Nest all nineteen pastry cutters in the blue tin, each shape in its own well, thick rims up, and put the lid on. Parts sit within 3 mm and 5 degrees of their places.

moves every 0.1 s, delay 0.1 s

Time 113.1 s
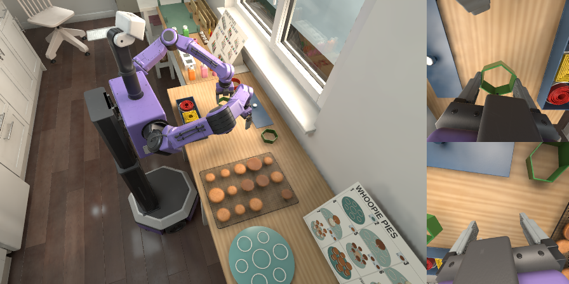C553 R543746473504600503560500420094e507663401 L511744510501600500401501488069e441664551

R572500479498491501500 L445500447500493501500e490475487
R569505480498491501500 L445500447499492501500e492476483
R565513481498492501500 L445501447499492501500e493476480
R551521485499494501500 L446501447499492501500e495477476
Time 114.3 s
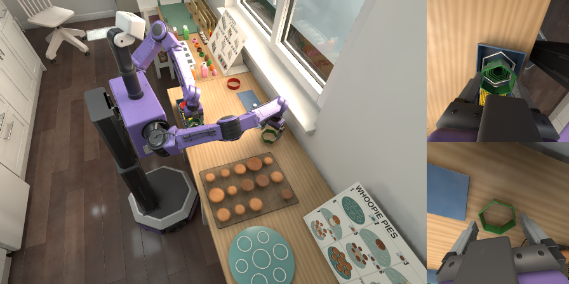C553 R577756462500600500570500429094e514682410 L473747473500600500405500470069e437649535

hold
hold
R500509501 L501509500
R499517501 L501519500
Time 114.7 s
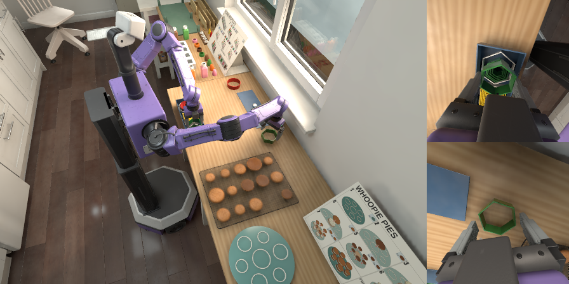C553 R577756463500600500570500429094e514682410 L473748473500600500405500470069e437649535

R499517500 L501527500
R500509500500499500472 L500528500
L500524500e511510496
L499518500
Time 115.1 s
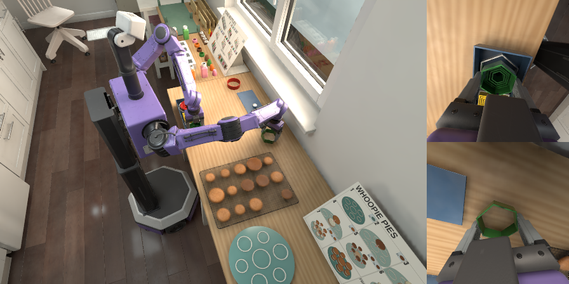C553 R577760463500600500571500429079e515683411 L473757473500600500405500470069e441652533

L499511500
hold
hold
hold
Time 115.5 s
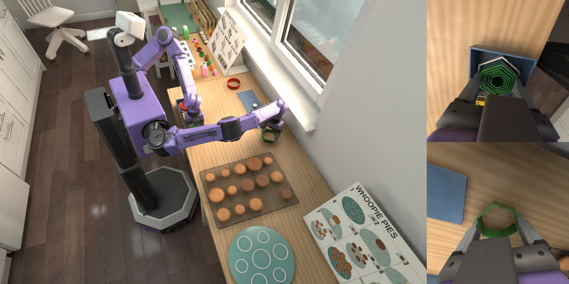C553 R577760463500600500571500430079e515683411 L473759473500600500405500470069e442653532

L500500500500500500510
L500500500500500500506
hold
L500500500
R500493500
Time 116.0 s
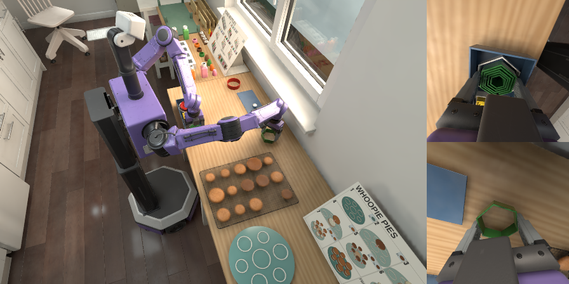C553 R577760463500600500571500430079e515683411 L473759473500600500405500470075e442653532

R500480500
R493466501 L500493500
R481456502 L500480500
R463459503e490464475 L504468508500502500500
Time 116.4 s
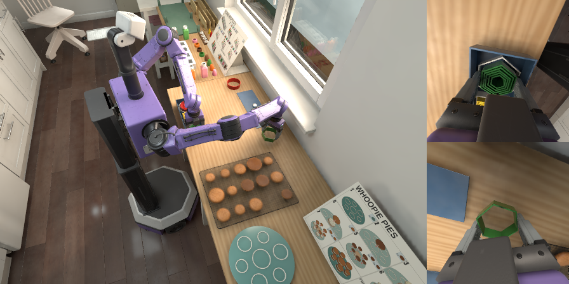C553 R577754463500600500571500430079e513678409 L473759473500600500405500470075e442652533

R446470504e488465469 L512462523501505500500
R434485506e486469468 L522468540502509501500
R428495507499499501500e486473473 L531480555503512501500
R427499507e486476478 L536492563504513501519
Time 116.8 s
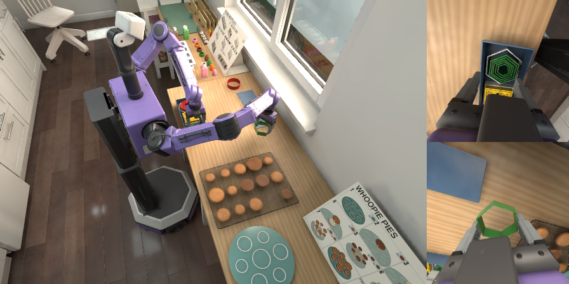C553 R560744464501600501571500430079e509667399 L477747480500600501403500476075e436651542

R427500507e486478482 L538498566505514501500
R426500506e486479486 L537500567505514501500
R426500506500499501500e486480490 L537500566505514500500
R426500506e487481495 L538500567505514500500
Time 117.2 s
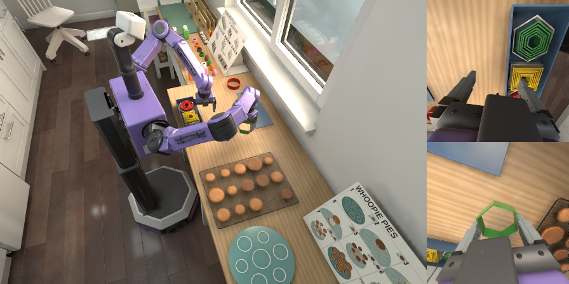C553 R536744467501600500572499430079e504659394 L490746502499600505400500492094e435657553

R426501507e487481499 L538500567505514500500
R426501507500499501500e487481503 L539500568505514500500
R426501507e486481508 L538501567505514499500
R426500506e486481511 L539500567505514499500
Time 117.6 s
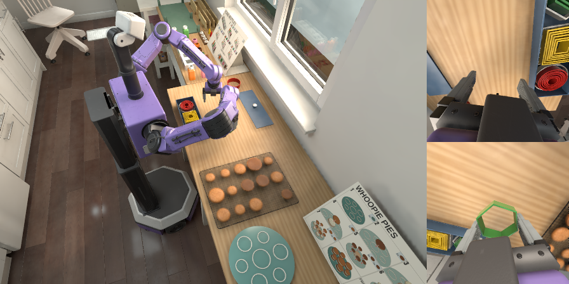C553 R512744469501600500572499431079e500653394 L502746523500599510400499508094e434664559

R426500506500499501500 L539500567505515498500
R428500506 L539500567504515498500
R429501507 L539500567504514498500e508525506
R439504506500499501500 L539500567504514498500e511527503
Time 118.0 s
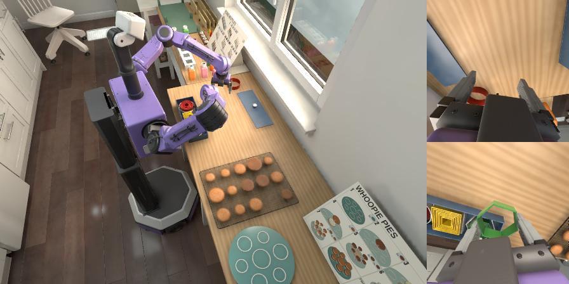C553 R488744471501600500573499432079e494646400 L515746545503599514403500524094e436671562

R454509504 L539500567505514498500e515528498
R472511502 L538505564505514498500e519529493
R486508501 L537513560505513498500e520534489
L530522547504510498500e520532487
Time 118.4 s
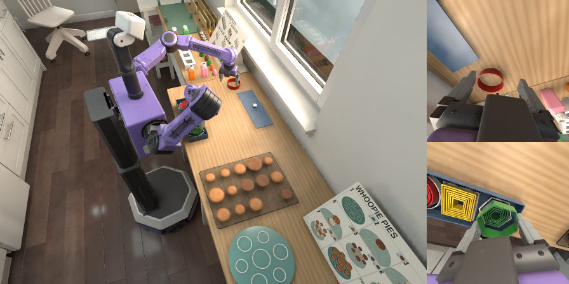C553 R474747473501600499573499432079e491643407 L527746567507598517408499539094e442681561

R499501500 L518527530503507498500e514526492
L508524513
L503515503
hold
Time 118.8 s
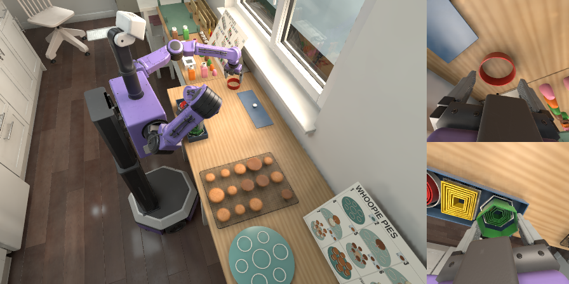C553 R473747473500600500573500432079e491643407 L534754576509598519411499546094e446688558

L501502499
hold
hold
R499509500 L500502500
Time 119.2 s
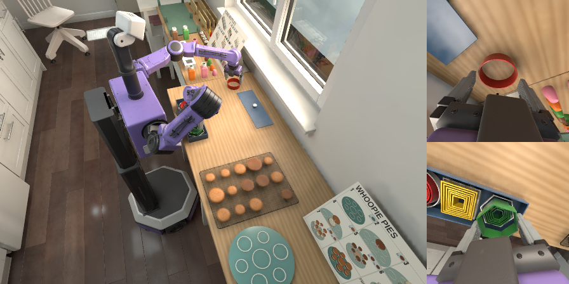C553 R473747473500600500573500432079e491643407 L534755576510598520411500546094e446689558

R498518500 L500506500
R498527499e507508518 L501512499
R499529500 L501516500
R500525500
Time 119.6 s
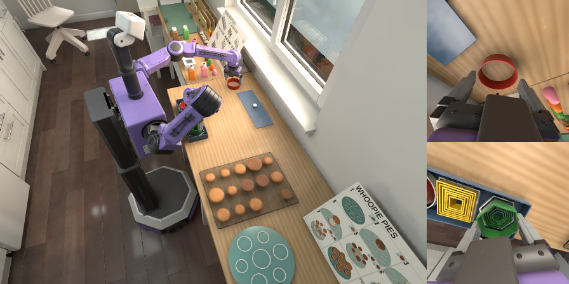C553 R473753473500600500573499432079e493645412 L534757576510598520411500546094e446690558

R500519500
R499511500
R499505499
hold
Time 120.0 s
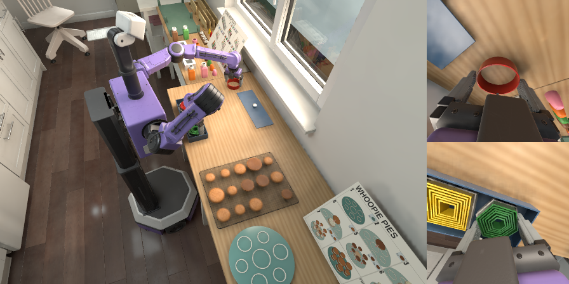C553 R473759473500600500573500432079e494646416 L534760576510598520411500546094e446691558

L500500500500500500483
hold
hold
hold
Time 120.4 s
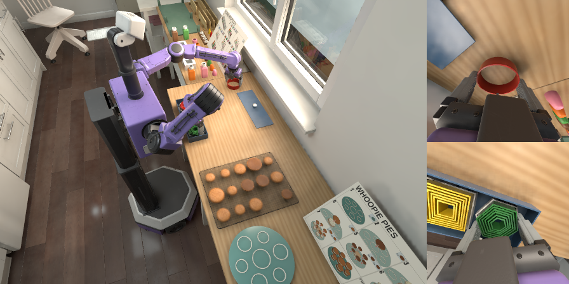C553 R473759473500600500573500432079e494646416 L534760576510597520411500546088e446691558

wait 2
R500500500500499500510 L500486500
R500500500500499500506 L498473499500499500500
L491458494500494500500
R499498500 L481455486500489500500
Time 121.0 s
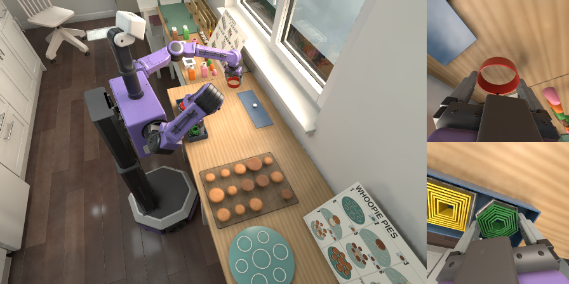C553 R473759473500600500574500433085e494647415 L534753576510597520411500545088e445687559

R499487500 L471463479499483500500e477466515
R502475501 L463477474499479500500e474469516
R514465508501501499500 L458491471499476501500e475474514
R529463516502502498500 L456497469500475501500
